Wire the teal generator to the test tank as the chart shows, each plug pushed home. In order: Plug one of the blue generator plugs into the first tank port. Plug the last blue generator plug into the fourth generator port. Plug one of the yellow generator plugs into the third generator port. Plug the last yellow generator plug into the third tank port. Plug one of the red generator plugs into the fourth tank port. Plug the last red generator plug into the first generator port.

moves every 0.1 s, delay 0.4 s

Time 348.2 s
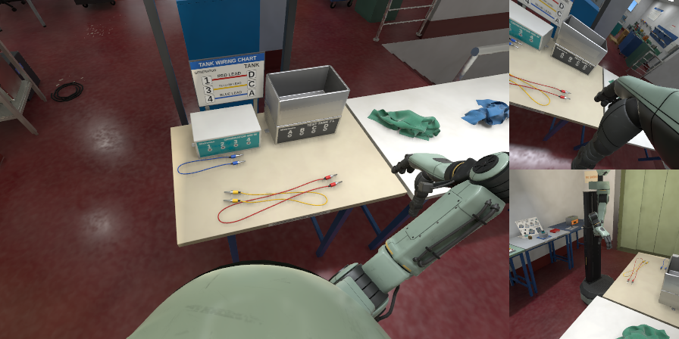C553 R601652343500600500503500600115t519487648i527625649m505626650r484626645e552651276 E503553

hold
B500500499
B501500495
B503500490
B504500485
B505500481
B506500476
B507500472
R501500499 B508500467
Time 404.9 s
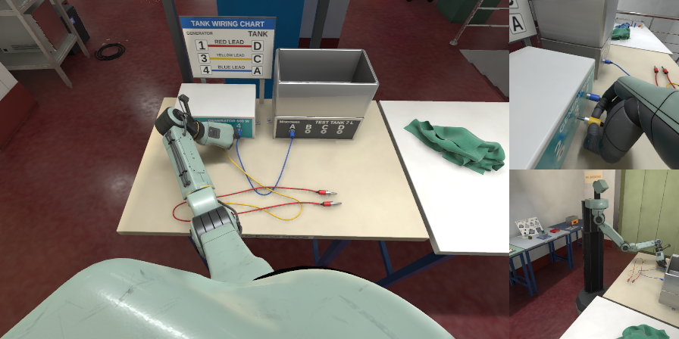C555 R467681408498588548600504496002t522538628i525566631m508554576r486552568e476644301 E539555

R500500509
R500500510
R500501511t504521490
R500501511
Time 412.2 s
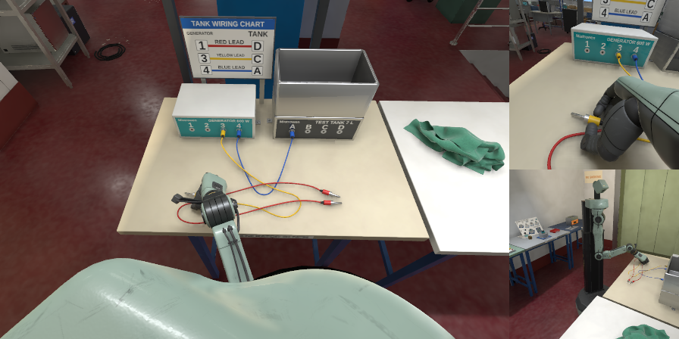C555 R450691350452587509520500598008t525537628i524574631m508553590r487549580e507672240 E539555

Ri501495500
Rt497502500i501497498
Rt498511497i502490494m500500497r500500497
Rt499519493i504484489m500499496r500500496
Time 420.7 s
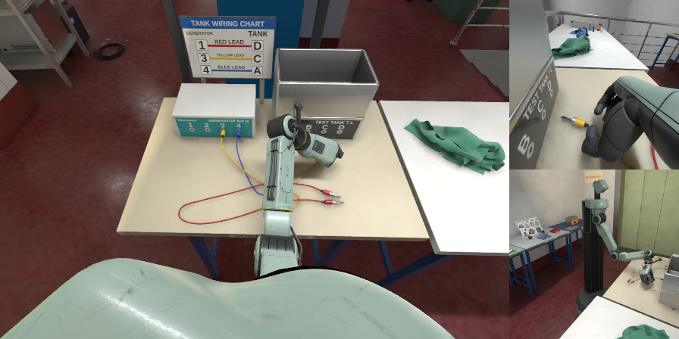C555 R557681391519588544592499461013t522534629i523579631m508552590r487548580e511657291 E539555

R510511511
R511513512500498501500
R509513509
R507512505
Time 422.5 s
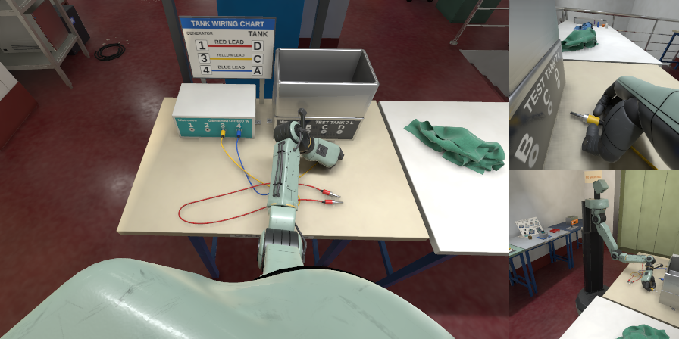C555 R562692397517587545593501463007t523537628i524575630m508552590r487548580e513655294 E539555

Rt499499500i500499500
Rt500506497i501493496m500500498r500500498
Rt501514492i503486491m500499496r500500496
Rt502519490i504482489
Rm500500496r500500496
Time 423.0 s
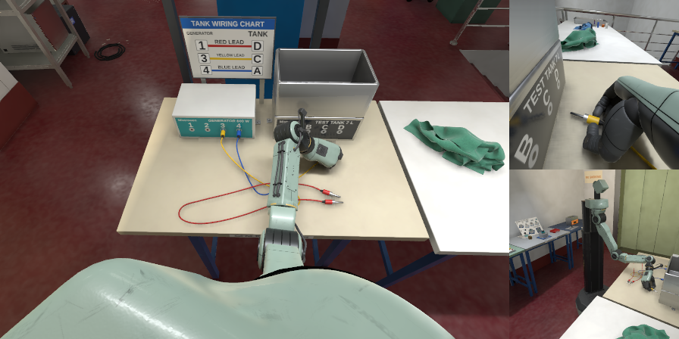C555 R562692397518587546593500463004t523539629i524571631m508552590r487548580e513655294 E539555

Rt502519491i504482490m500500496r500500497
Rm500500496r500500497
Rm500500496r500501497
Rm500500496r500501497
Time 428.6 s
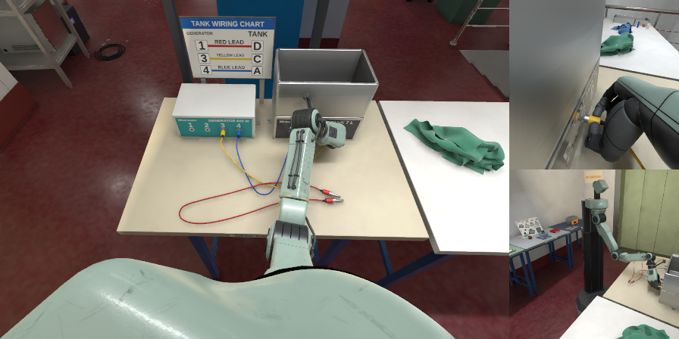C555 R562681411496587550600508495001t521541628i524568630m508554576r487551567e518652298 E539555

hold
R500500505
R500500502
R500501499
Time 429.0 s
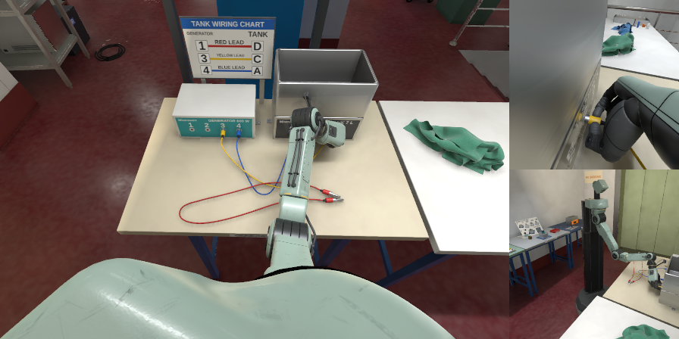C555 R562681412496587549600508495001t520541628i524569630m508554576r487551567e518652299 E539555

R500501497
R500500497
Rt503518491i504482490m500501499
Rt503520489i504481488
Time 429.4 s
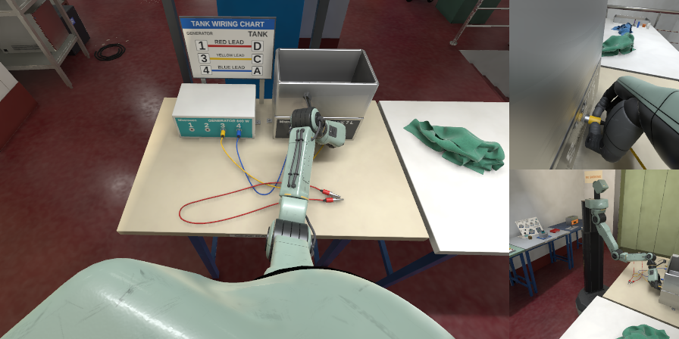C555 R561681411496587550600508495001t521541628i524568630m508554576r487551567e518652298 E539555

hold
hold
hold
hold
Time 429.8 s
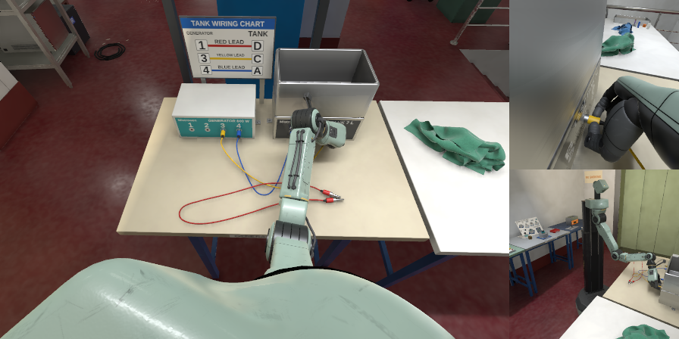C555 R561681410496587550600508495001t522541628i524568630m508554576r487551567e518653297 E539555

hold
hold
hold
R500500499t502517491i503483490
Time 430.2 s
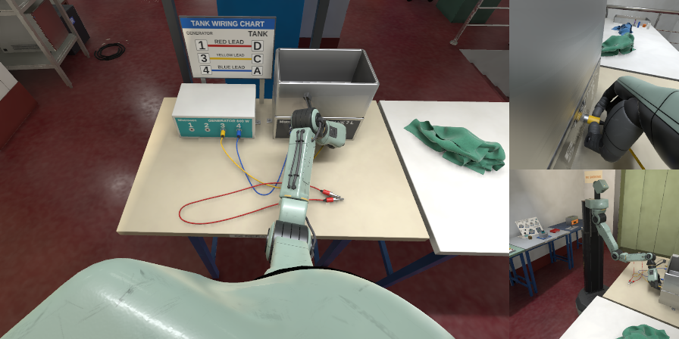C555 R561681410496587549600508495001t522541628i525568630m508555575r487551567e518653297 E539555

R501500501t501507497i501492497
Rt500499500i500499500
R500500500i499501500
hold
R500499499t500500499i500501499
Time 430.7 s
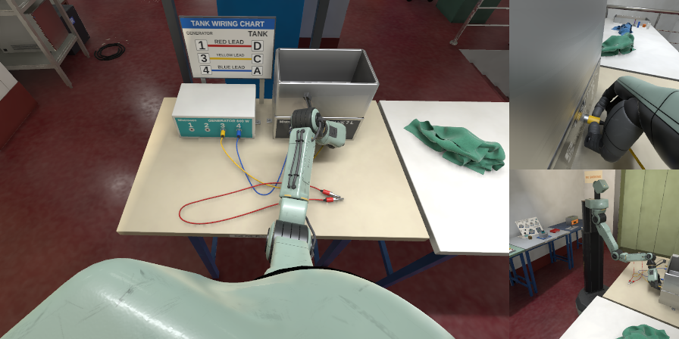C555 R561681410496587549600508495001t522541628i525568631m508555575r487551567e518652298 E539555

R500495497t500498500i500502500
R500489494t501494500i500507499m500499503r500499502
R500482490498499500500i499507500m500499507r500499506
R500478486496497500500t501498500r500499508
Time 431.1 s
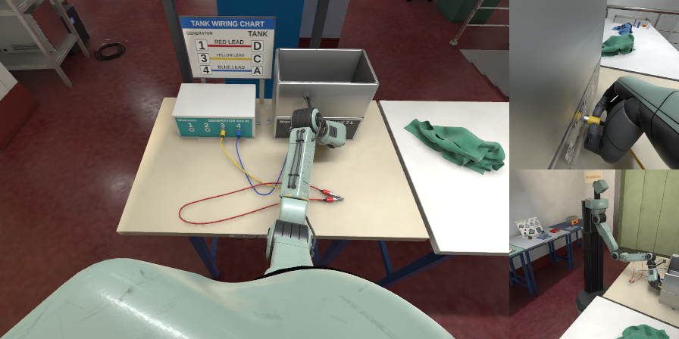C555 R561681410496587549600508495004t521539629i524570631m508555575r487551567e518652298 E539555

R499479481491493500500t500501500m500500507r500499507
R497485477486489499500t500500501i500502500m500500507r500499506
R497492475481486498500t500499500m500499506r500498505
R496499474478484497500i500501500m500499504
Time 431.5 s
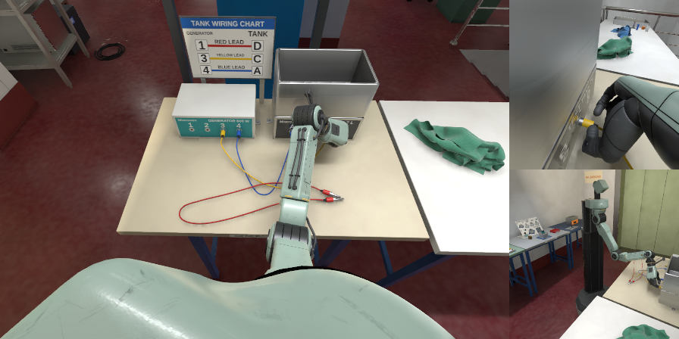C555 R562675407495588548600507497012t522534628i524577630m508553580r487550571e518653297 E539555

R496502473476482495500
R496503472475481494500m500500501
R495502472476482492500
R494502472477482490500
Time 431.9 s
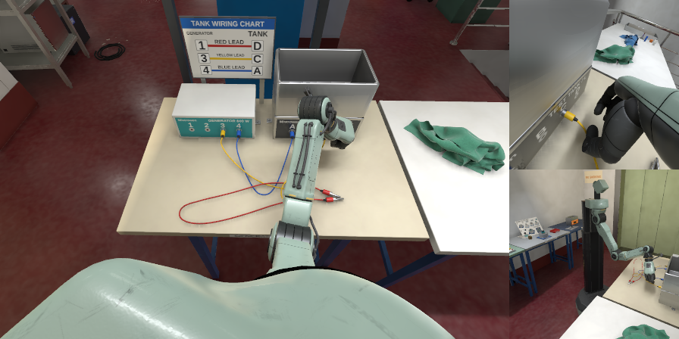C555 R560670395491596525599505513013t522534629i523579630m508553588r487549579e519653297 E539555

R494503472477482489500
R495504472478482487500
R494504472479482486500
R494503472480482485500
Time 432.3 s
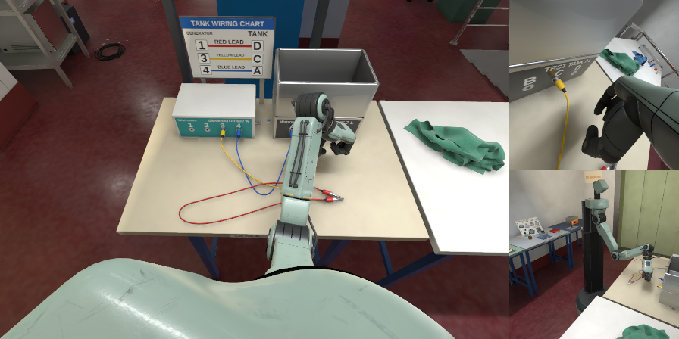C555 R559671383499600492594504535013t522534628i523579631m508552589r487548580e518652297 E539555

R494504473482483484500
R494505474484485484500
R495509478487487486500
R497513484490490489500
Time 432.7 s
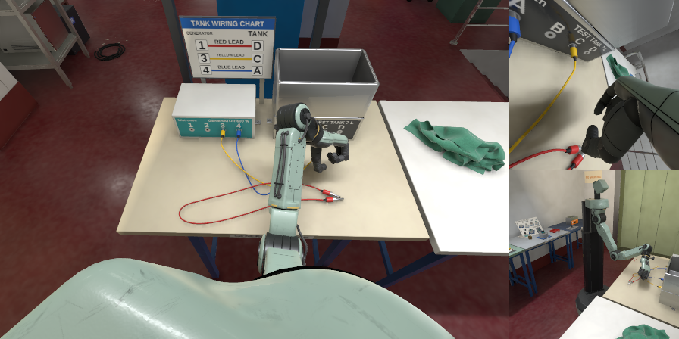C555 R558672367529588462578502562013t522534628i523579631m508552589r487548580e513657292 E539555

R499517490494494493500
R499517496498498497500
R500511499
R500504500500500500500
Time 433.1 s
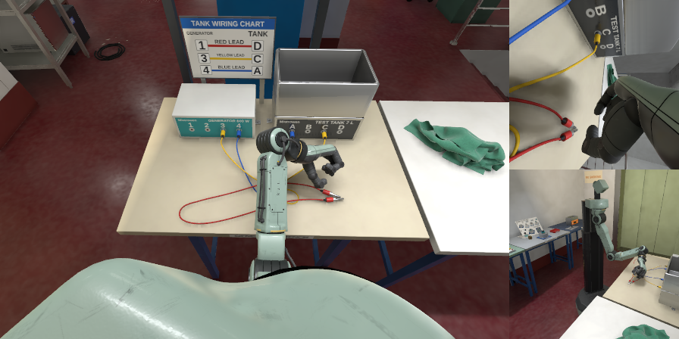C555 R557674356556569454563500578013t522534628i523579631m508552589r487548580e508664279 E539555

hold
hold
R502504500496499503500
R504509500492498506500
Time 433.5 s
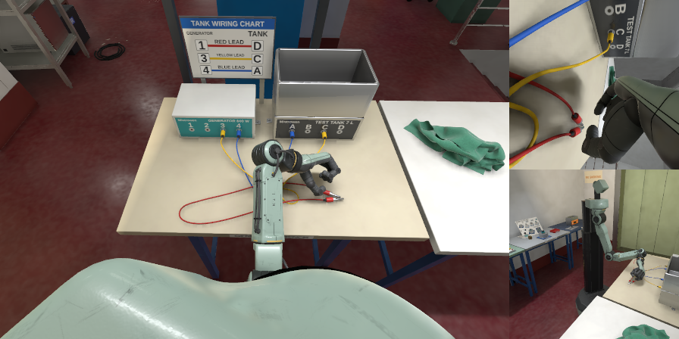C555 R557680354561564454560500580013t522534628i523579631m508552589r487548580e507666273 E539555

R505511501492498507500
R505511501492498507500
R504512500494499505500
R502512500498499502500
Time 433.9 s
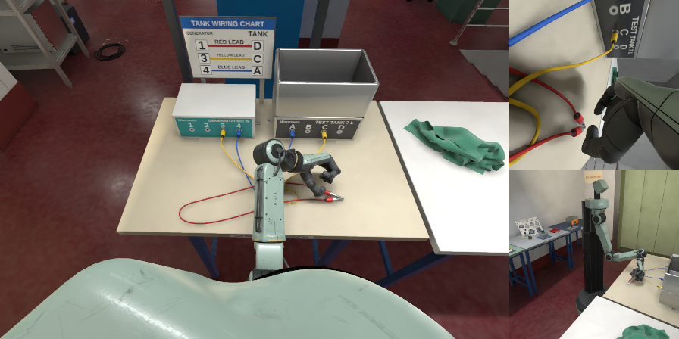C555 R558681354560564451559506580013t522534628i523579631m508552589r487548580e507666274 E539555

R501510502
R502507503502500499500
R504504505504500498500
R505503506504500497500
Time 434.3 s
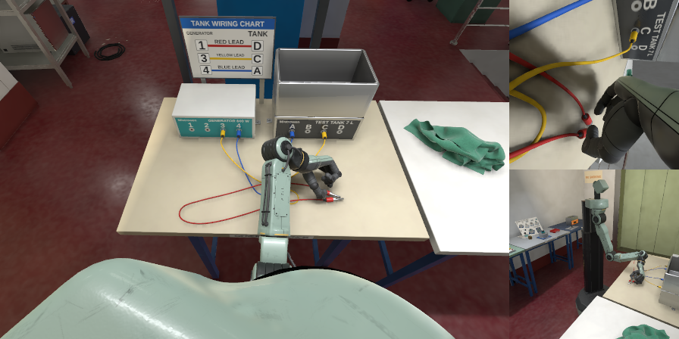C555 R559686354556563446556519580013t522534628i523579631m508552589r487548580e509664277 E539555

R505503506506500496500
R504503506507500495500
R504503505507499495500
R503503505506499496500i499502501
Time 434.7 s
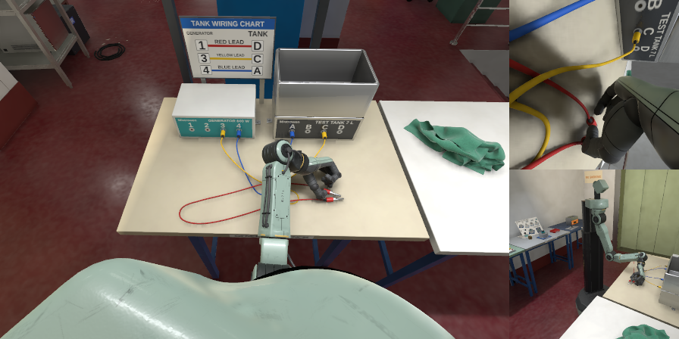C555 R561689356557564448556515581013t522534628i523579630m508552589r487548580e509665276 E539555

R502503503503500497500
R501503501501500499500i499503501
hold
Rt501501500i500500501
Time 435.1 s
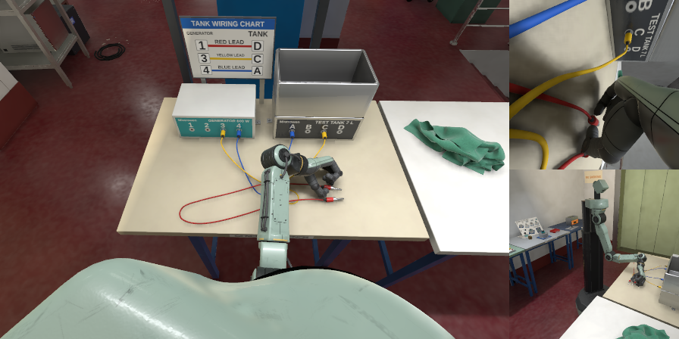C555 R563690359562565455557502582012t522534628i524577630m508552589r487548580e509665275 E539555

Rt500505501i500496501
hold
Ri500496500
R500503498t501502500i501495500
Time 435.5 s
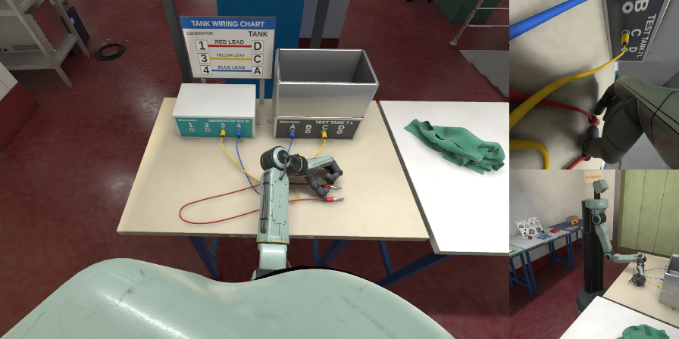C555 R563690360563565457557500582013t522534628i523578630m508553589r487548580e509666274 E539555

hold
Rt501501499i501495500
Ri501497499
Rt501509495i502490495m500500497r500501497
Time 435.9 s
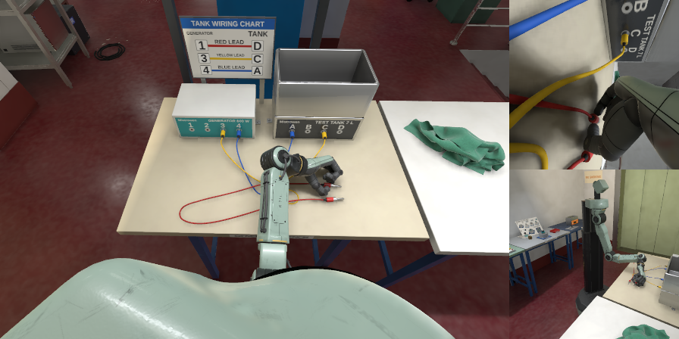C555 R563690360563565457557499582007t521538629i523576631m508553589r487548580e509666274 E539555

Rt502516492i503484491m500500496r500500496
Rt502517491i503483490
Rt502517492i504482490m500500496r500500497
Rt502516493m500500496r500500497
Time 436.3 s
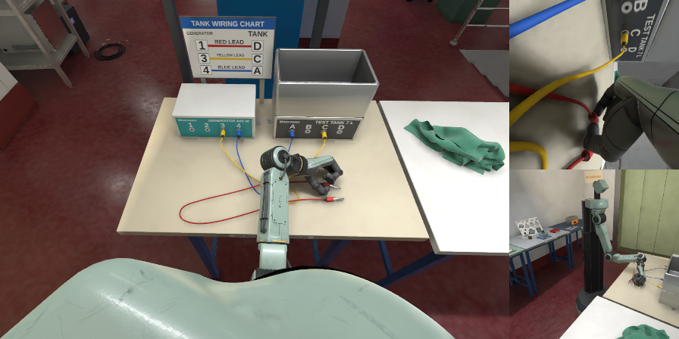C555 R563690360563565457557499582005t522539628i524573630m508553589r487548580e509666274 E539555

Rm500500496r500500497
Rm500500496r500501497
Rm500500496r500501497
R500501499t502514494i503483491r500501497
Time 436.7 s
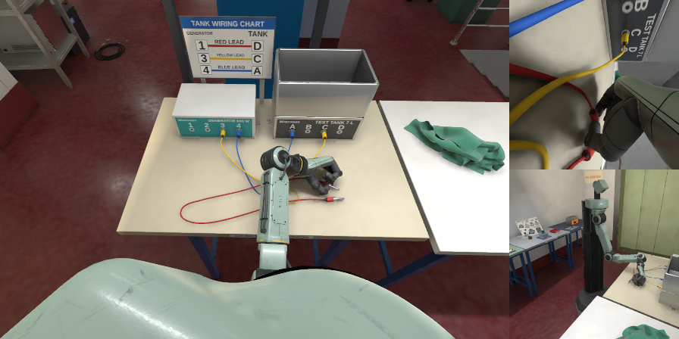C555 R563690360563565457557499582000t522543626i524572629m508553584r487548575e509666274 E539555

R500493499t502511496i503485493m500501497r500501497
R500484499t502509496i502487493
R500476501499498499500t502507498i497490494m500501498r500501498
R501471502499495500500t502503499i499493496m500501498r500501498
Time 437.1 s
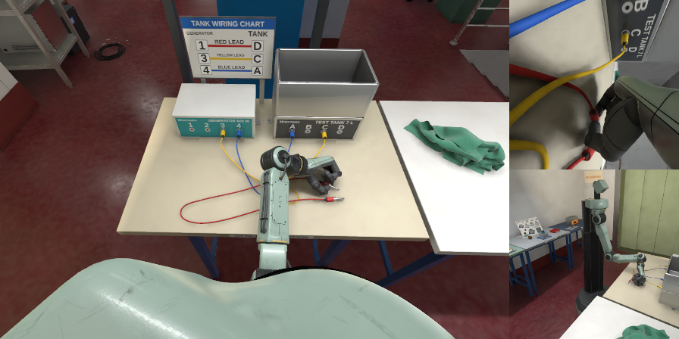C555 R563690360563565457557499582000t522543626i524572630m508553579r487549571e509666274 E539555

R503472504500490500500t501500501i500496498r500501498
R504478506500483500500t501501500r500501499
R506488508500477500500
R507496509500474500500t501504498i501496497
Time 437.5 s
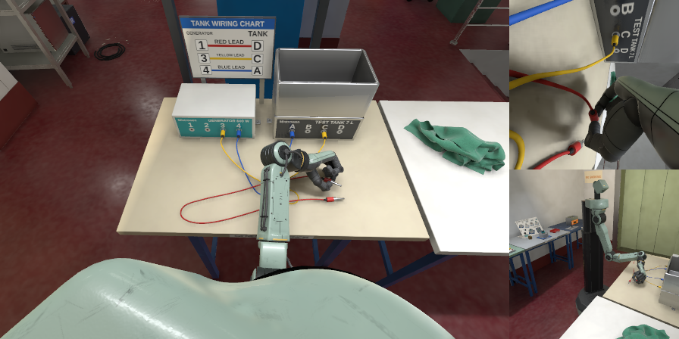C555 R563682360564564458555500584001t522542627i524571630m508554576r487550568e509665274 E539555

R507500510499472500500t500505498i501495497m500500501
R507500511500471500500t500506498i501494497
R507500510500472500500t500507498i501493497
R507500509500473500500t501507497i502492496
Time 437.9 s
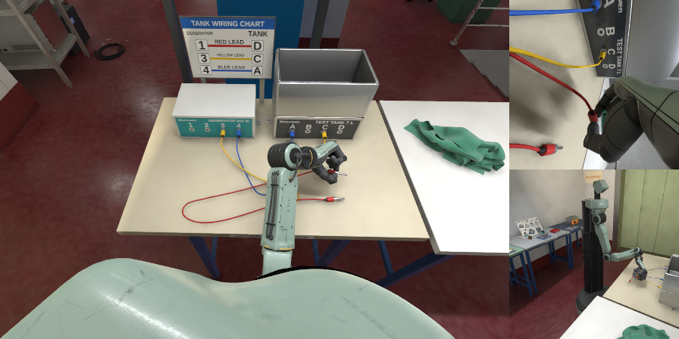C555 R565674364573564478528501596003t523540628i524571630m508555575r487552567e510667270 E539555

R507500509501475501500
R507501509500476501500t501508497i502490495
R507501509500475500500
R507500509500475500500
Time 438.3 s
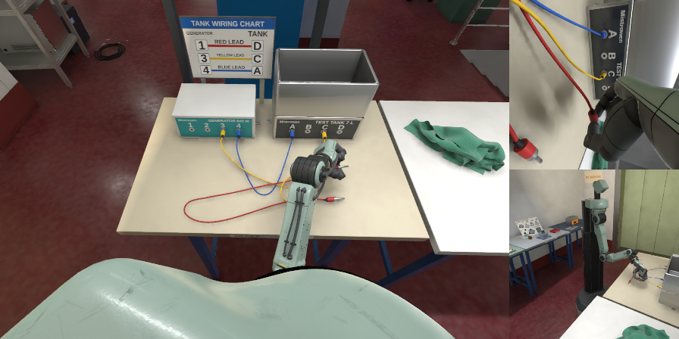C555 R568674370576564510486502599002t523541628i524571630m508555576r487552567e512669261 E539555

R507500509500476501500
R508501510500475501500
R508501511499472501500
R508500512499470500500
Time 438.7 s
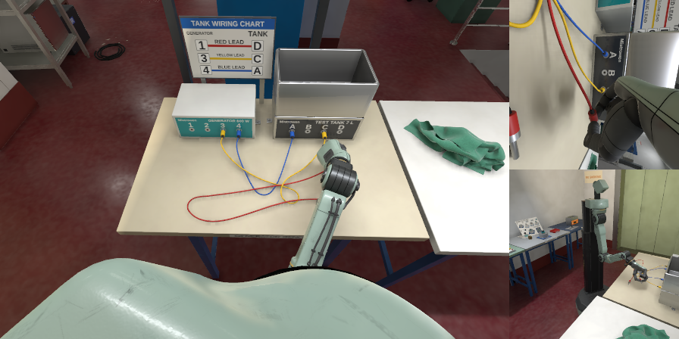C555 R571674376567564537450503586002t523541628i525571630m508555576r487552567e516669259 E539555

R509500512500470500500
R509501511499471501500
R508500511499472501500
R507502513499475500500
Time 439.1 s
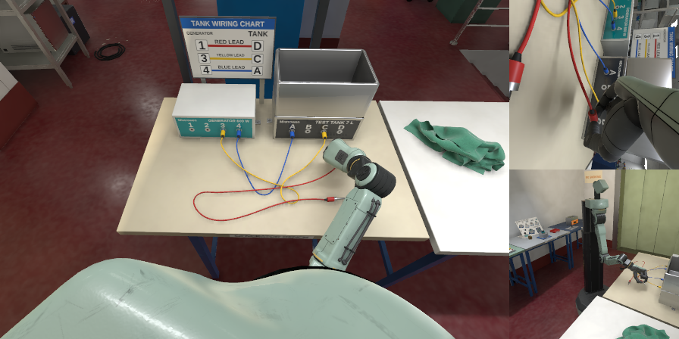C555 R573673381547564561419503559002t523541628i524570630m508555576r487552567e525667265 E539555

R506505517499480500500
R504507520499486501500
R502509521499492500500
R501510519499496500500
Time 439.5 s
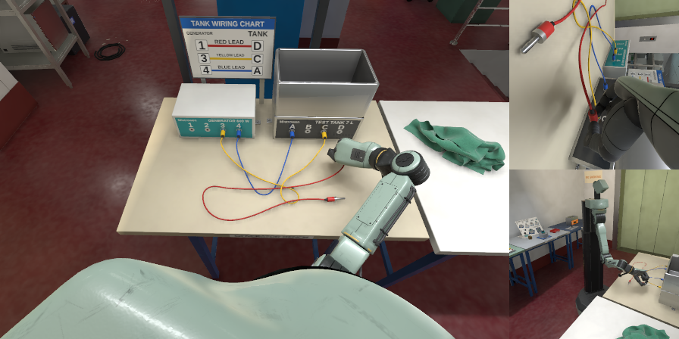C555 R575673387517564575402504519002t523541628i524570630m508555576r487552567e540658278 E539555

R500509517
R500505511
R500502504t500507498
Rt500506499i501491495
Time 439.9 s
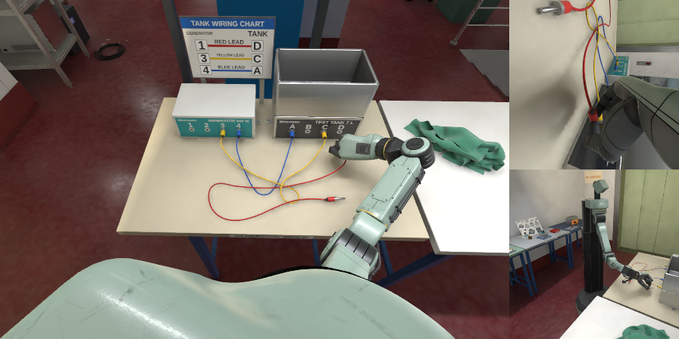C555 R576677396502564577400503500002t523541628i524570630m508555576r487552567e550647289 E539555

Rt500503500i501494496
Rt500502500i501495497
hold
Rr500500501
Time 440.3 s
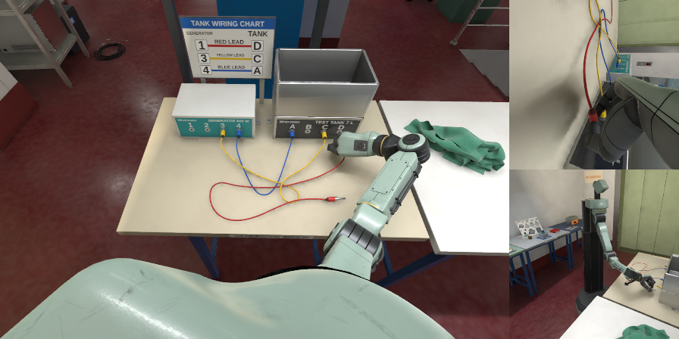C555 R576679400502564576400503499002t523541628i524570630m508555576r487552567e552644293 E539555

R500500501500501500500t500505498i501493496
R501500504500502500500t500506498
R501500505499503500500
R500499506499504499500
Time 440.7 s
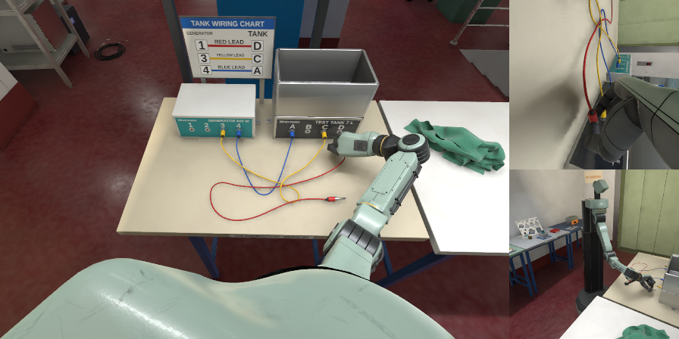C555 R576679400502564576400503500003t523540629i524570630m508555576r487552567e551644293 E539555

R500499506500504499500
R500499505500502500500
R500500505
R500500506
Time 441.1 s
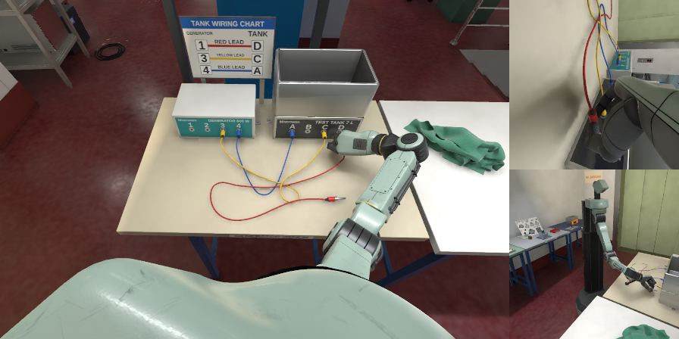C555 R576679402505565576400503503003t522541628i524570630m508555576r487552568e551644294 E539555

R500500506
R500499505
R500500504
R501500504
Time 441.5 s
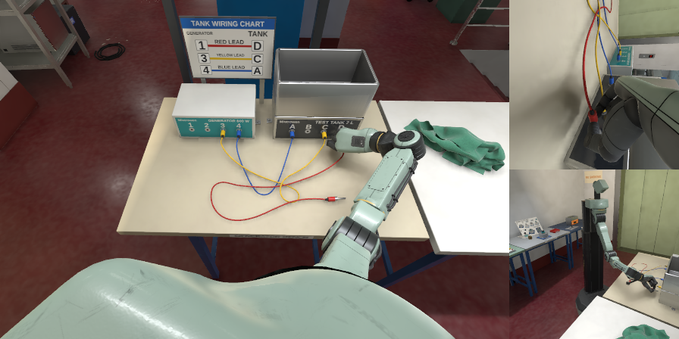C555 R576679404507565575400504506003t522541628i524570630m508555576r487552568e551643295 E539555

R501499504
R500499505
R500499505
R500500505
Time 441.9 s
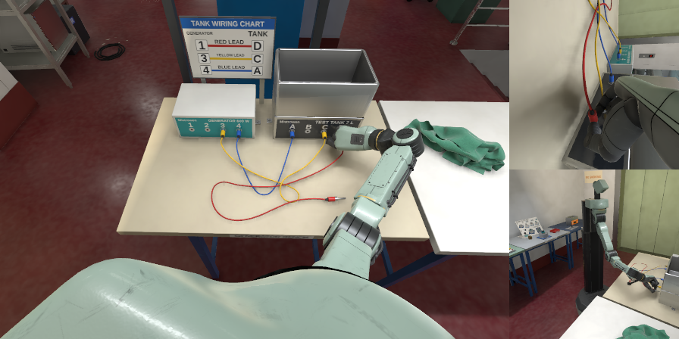C555 R576679407507565576400504506003t522541628i524570630m508555576r487552568e551641296 E539555

R500500504
R500500503
R500500502
hold
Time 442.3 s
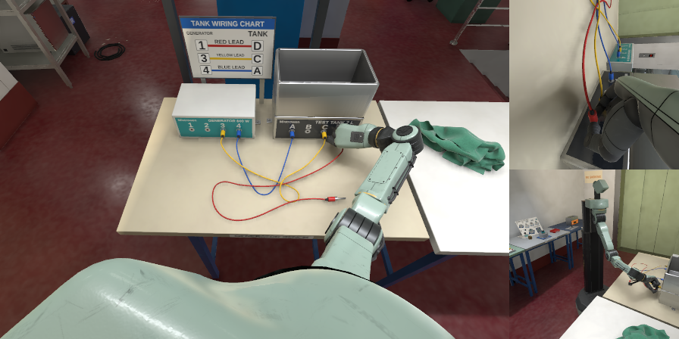C555 R576679409507565576400504506003t522541628i524570630m508555576r487552568e552640298 E539555

hold
hold
hold
R499499500499498500500t501507498i502491495
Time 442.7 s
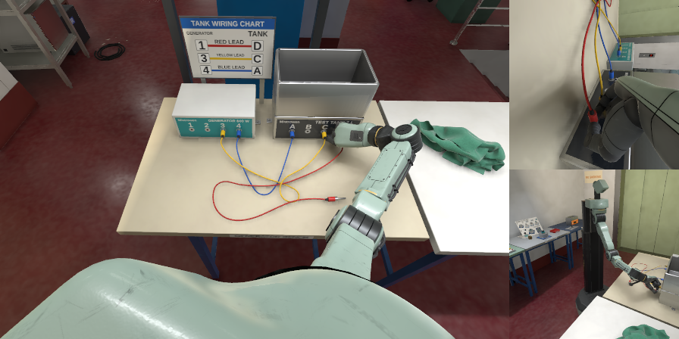C555 R576679410507565576400504506003t522541628i524570630m508555576r487552568e552638299 E539555

R499499500499497501500t501508497i502490494
R499499500499496501500
R499500500499496500500
R500500501i502490494
R500500501500499500500
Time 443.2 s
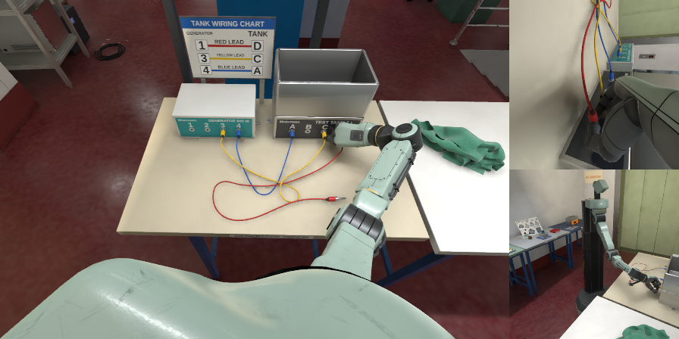C555 R576679410506566575400504504002t522541628i524570630m508555576r487552568e552638300 E539555

R499500501
R499500502
R500500503
R500500503
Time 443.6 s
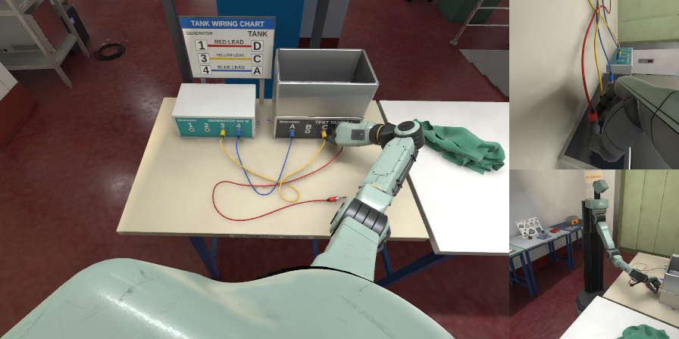C555 R576679410502566575400503500002t523541628i524570630m508555576r487552568e554635302 E539555

R500500503
R500500503
R500500504t500510497i502488493
R500500505t500512496i503486492
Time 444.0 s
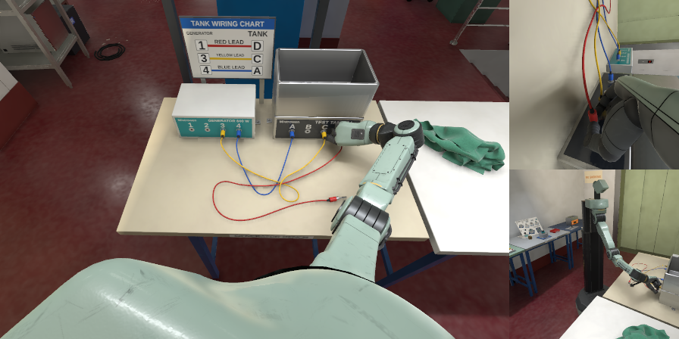C555 R576679411502566575400503500002t523541628i524570630m508555576r487552568e554634303 E539555

R500500505t500514495i503484491
R500500505t501516493i504483490
R499500504t502518492i502481488
R499500504t503519491i501481487
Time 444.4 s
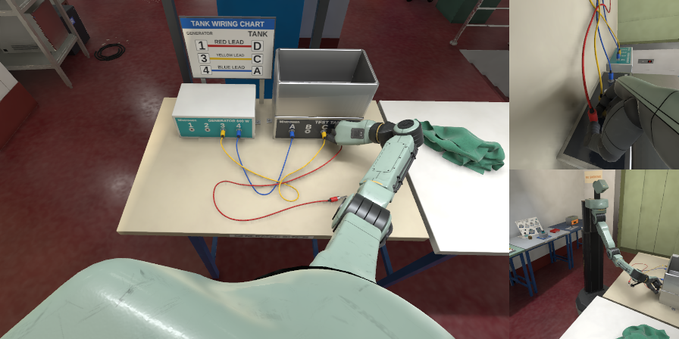C555 R576679412502566575400503500002t523541628i524570630m508555576r487552568e555633304 E539555

R500500504i504481487
R501500504
R500500505
R500500506
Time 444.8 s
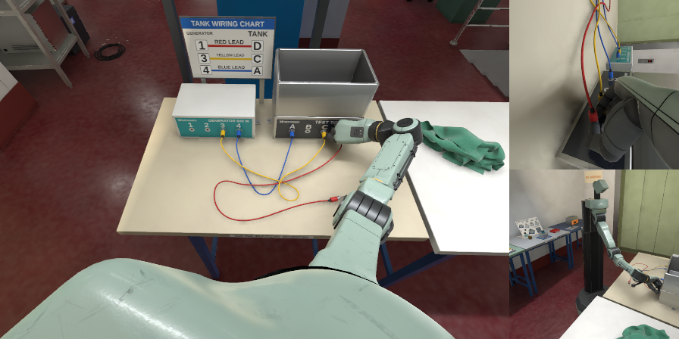C555 R576679414502566575400503500001t521542628i524569630m508555576r487552568e555631305 E539555

R500500507
R500500508
R501500509
R501500510t503520490i503482490
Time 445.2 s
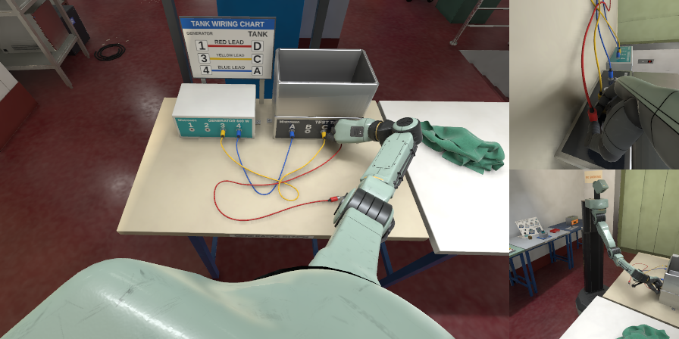C555 R576679415502566575400503499001t522542628i526569630m508555576r486552568e555630306 E539555

hold
hold
R501500505499501500500t502515493i503486493
R501500501t501505498i501495498
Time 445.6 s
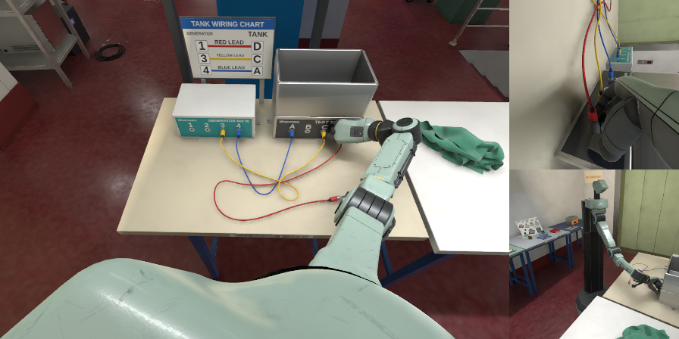C555 R576679415501565576400503499001t522542628i526569630m508555576r486551568e556629307 E539555

R500500500499500500500t500499500i500499500
R500500500499500500500i499500500
R500500500i499501500
R500500499t500500499i500501499
